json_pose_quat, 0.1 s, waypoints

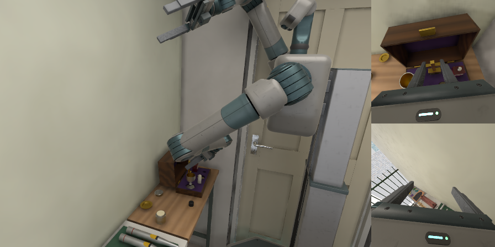R 451 353 776, 49 76 -42, 59 -65 -48, 128. L 512 -12 106, 70 10 -71, 14 -99 0, 46. Camera 83 956 661, 41 -87 -28, -90 -43 3
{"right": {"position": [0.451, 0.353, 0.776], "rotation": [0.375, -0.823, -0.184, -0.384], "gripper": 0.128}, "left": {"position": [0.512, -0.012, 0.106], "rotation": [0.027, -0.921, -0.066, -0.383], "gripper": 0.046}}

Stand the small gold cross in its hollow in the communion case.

{"right": {"rotation": [0.375, -0.823, -0.185, -0.383]}, "left": {"position": [0.512, -0.012, 0.101], "rotation": [0.027, -0.921, -0.066, -0.382], "gripper": 0.036}}
